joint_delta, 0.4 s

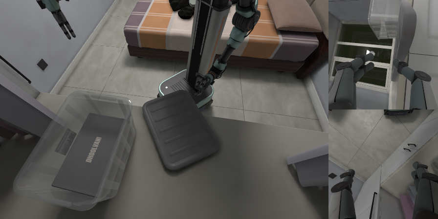R joints 58 0 57 0 -115 -90, 657 -238 314, 0 0 -100, 0 100 0, 126, tips 0 -75 146, 12 74 147, -12 74 147. L joints -37 1 60 18 78 -7, 221 313 55, 94 30 18, 17 6 -98, 42, tips 0 30 146, 12 -29 147, -12 -28 146. Torso joints 694. Camera 659 648 731, -27 -44 -86, -82 57 -3

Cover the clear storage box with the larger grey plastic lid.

R498500505500498500500 L621519303509566539499t500500500i500500499m500500500
